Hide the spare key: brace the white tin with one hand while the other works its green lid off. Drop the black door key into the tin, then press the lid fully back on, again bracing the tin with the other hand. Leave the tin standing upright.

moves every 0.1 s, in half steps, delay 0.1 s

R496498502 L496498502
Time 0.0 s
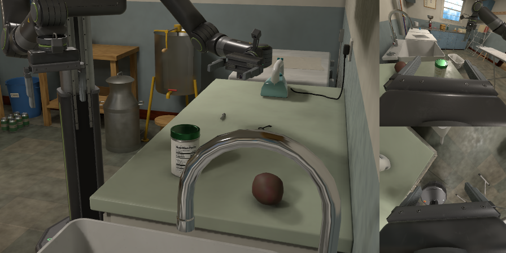C519 R418579520500600500412500453110e378549577 L525572579440507420420493559110e512562681

R496504502 L496502502
R498516502e504510496 L498514502e500514490
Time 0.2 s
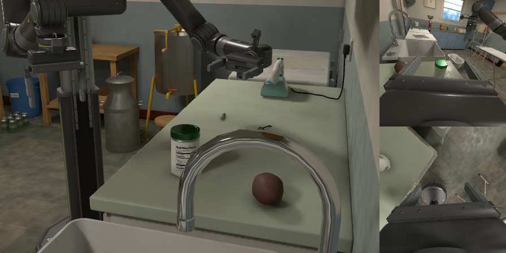C519 R418579520500600500412500453110e378549577 L525572579440507420420493559110e512562681

R498530502e504528496 L498530502e502532490
R498542502e504538496 L498542500e500540490
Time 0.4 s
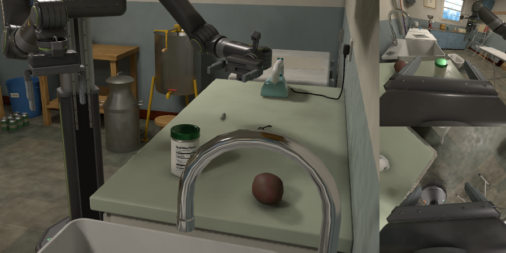C519 R418583520500600500412500453110e378553577 L525576579440507420420493559110e512566681

R498550500e502540500 L498550500e498540488
R498550502e502538500 L496548502e498538488
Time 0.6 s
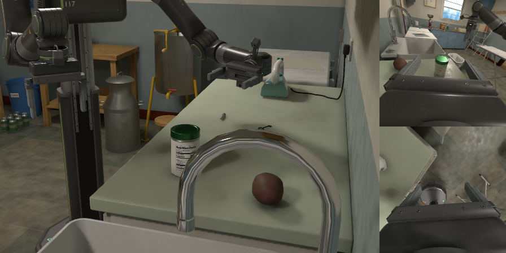C519 R418587520500600500412500453110e378555577 L525581579440507420420493559110e512568681

R496540502e502536498 L496538502e500536490
R496536502e502534496 L496536502e500536492
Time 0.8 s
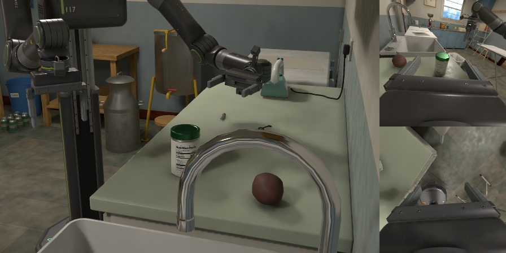C519 R418593520500600500412500453110e378562577 L525587579440507420420493559110e512575680

R498536502e504534496 L498536502e502536492
R498536502e504534496 L498534502e502536492
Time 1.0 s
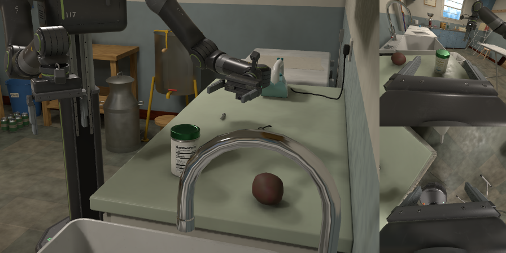C519 R418597520500600500412500453110e378565577 L525590579440507420420493559110e512577680

R498534502e504534496 L498532502e502536492
R498526502e504530494 L496526502e502536494
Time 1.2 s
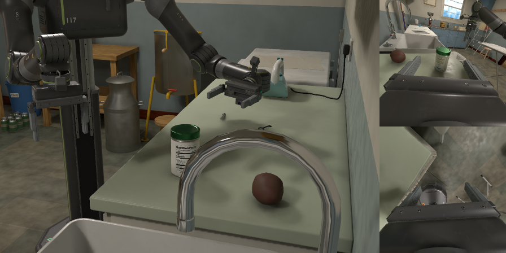C519 R418601520500600500412500453110e378569577 L525594579440507420420493559110e512581680

R498512502e504516494 L496512502e502522494
hold
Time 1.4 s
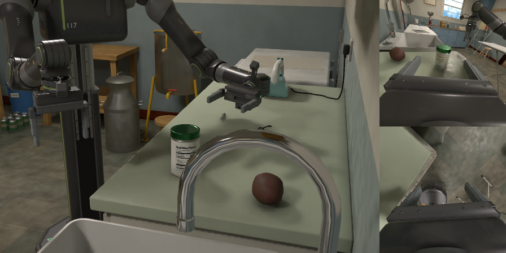C519 R418604520500600500412500453110e378574577 L525597579440507420420493559110e512587681

R496498502
hold
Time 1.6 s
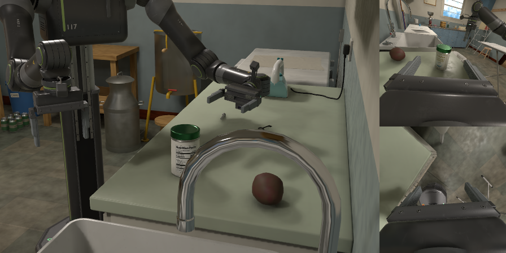C519 R418603520500600500412500453110e378574577 L525597579440507420420493559110e512587681

hold
R514498506498498498500 L492504496500496498500
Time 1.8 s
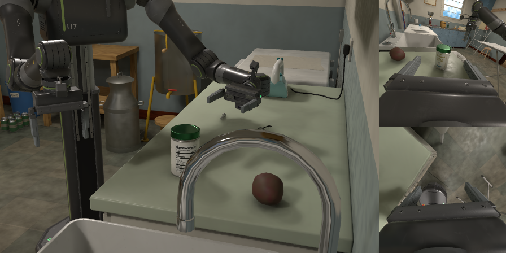C519 R418604520500600500412500453110e378574577 L525597579440507420420493559110e512587681

R536496513496496496500 L484508490502492498500
R562492521494492494500 L474512485504486498500
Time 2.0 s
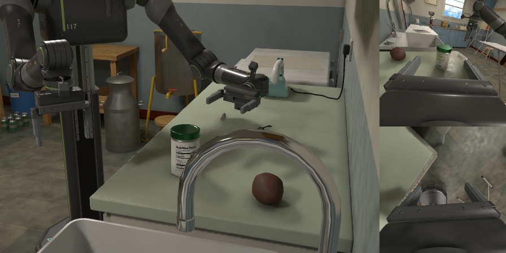C519 R422603521501600499412500452110e381574578 L523598577443508418418493557110e511588682

R583490526490488494500 L466518481504480496500
R597488530488486492500 L459524475504476496500
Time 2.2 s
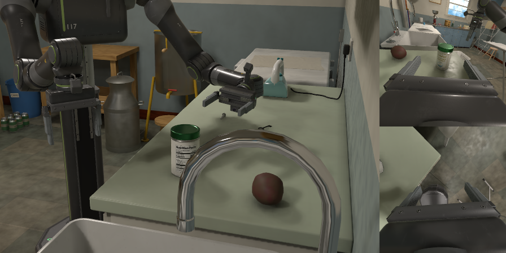C519 R431602524504600496414501448110e387574581 L520600575449510414414493550110e507592684

R603488532488486492500 L453526471506472496500
R603488532488486492500 L451526471506472494500
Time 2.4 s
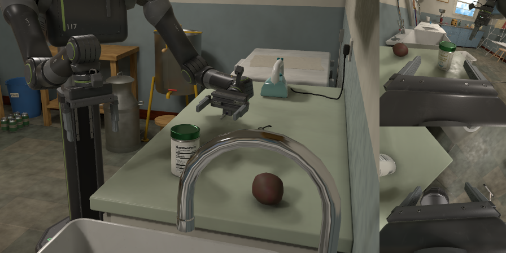C519 R440601526506600492417501445110e390574582 L517603573456512411410494544110e504594684

R603490532490486490500 L453526471506472494500
R603488532490488490500 L453526471506470494500
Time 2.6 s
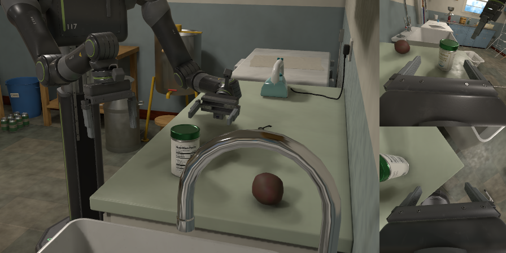C519 R455600531511599488421501439110e401571587 L510607568469516406405495531110e492600685

R601488532488488490500 L453526471506470494500
R603488534488486490500 L453528473506472496500
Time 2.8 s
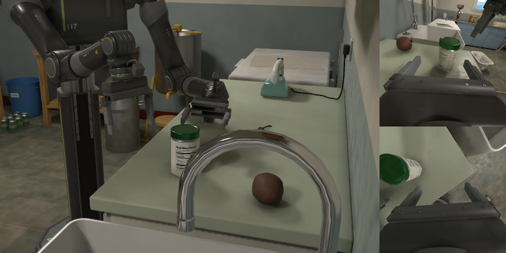C519 R467599534515598484424501435110e407568591 L505610565481518404402496519110e483603684

R603488534488486490500 L453526473506474496500
R597488530488486492500 L459524475506476494500
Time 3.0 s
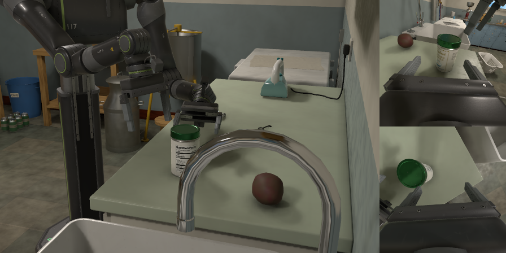C519 R479598538519596481427501431110e413564594 L500613562491521403400497509110e473605682

R589488528490488492500 L464520479506478494500
R566490521492492494500 L472514487504484496500
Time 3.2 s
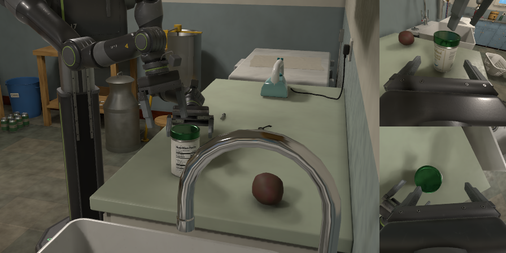C519 R487597540522595479430500428110e416561595 L497615560498522403400499502110e469606680

R542492515496494494500 L480508492502490498500
R520494508498496496500 L490504496502494500500
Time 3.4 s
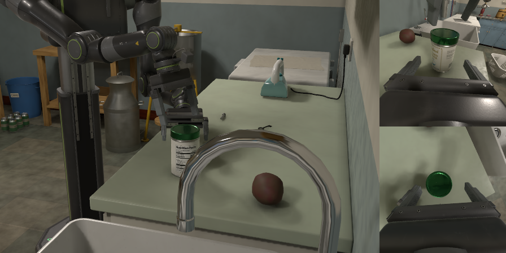C519 R495596542525594477433500426110e421555596 L494616558504524403400500496110e461606678

hold
hold
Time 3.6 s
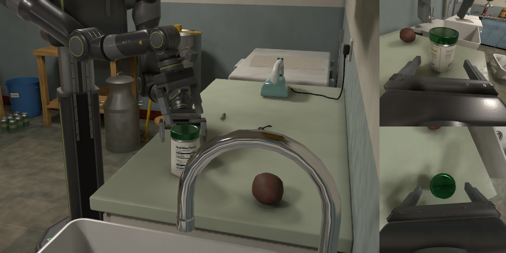C519 R496596543525594477433500426110e421554596 L494617558505524403400500495110e460606678

hold
hold
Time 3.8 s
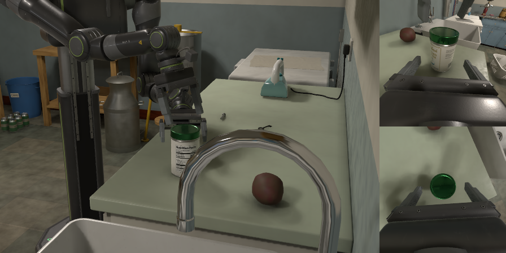C519 R496596543525594477433500426110e421555596 L494617558505524403400499495110e460606678

R494498502
R492498504 L494496502
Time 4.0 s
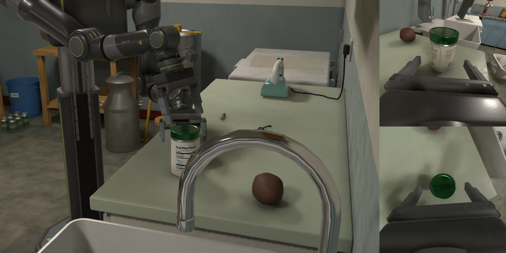C519 R496596543525594477433500426110e421555596 L494617558505524403400499495110e461606678

R490496504
hold
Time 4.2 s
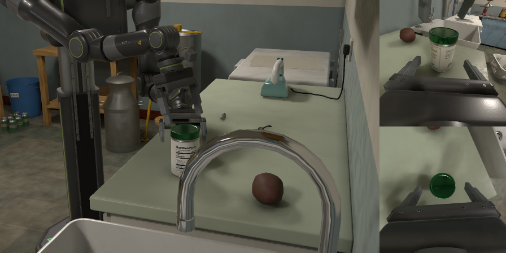C519 R495596543525594477433500426110e421556596 L494617558505524403400500495110e460606678

hold
R496500502 L498498500
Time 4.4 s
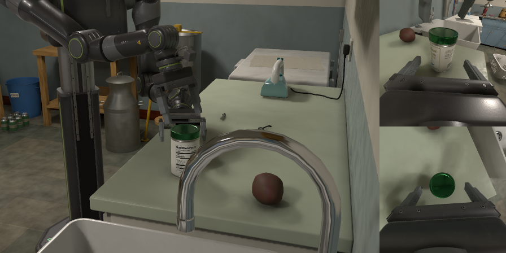C519 R495596543526594477433500426110e421556597 L494616558505524403400500495110e460606678

R498504502 L498500490
R498512502 L500504478
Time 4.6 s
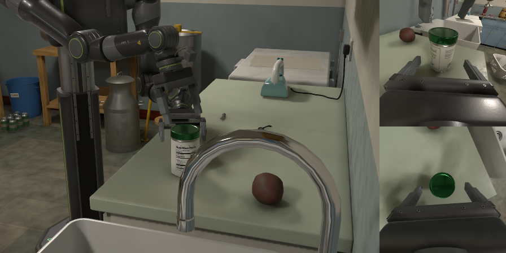C519 R495596543525594477433500426110e421556596 L494617558505524403400499495110e460606678

R498520502 L501508462
R498528502 L503512448
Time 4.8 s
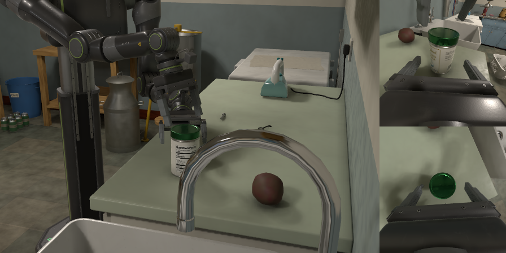C519 R495599543525594477433500426110e421556597 L494618553505524403400499495110e462605674

R500534500 L503514438
R498534502500500500460 L503516436500500498460
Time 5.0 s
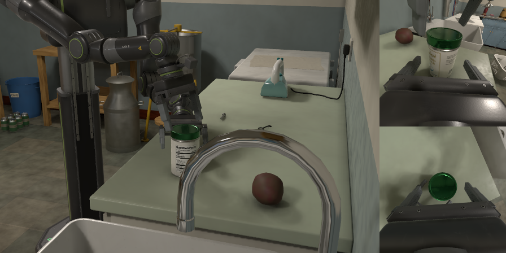C519 R496603543525594477433500426110e421556597 L495620546505524403400500495110e464603667

R498522502 L501510458500500498460
R496510504 L498502484500500500460
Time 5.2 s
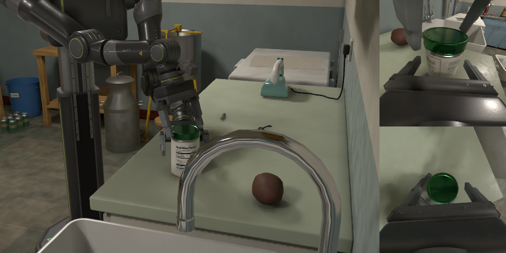C519 R496606542525594477433500426109e421555597 L496621540505524403400500495110e466601662

R496500504 L498498498
hold
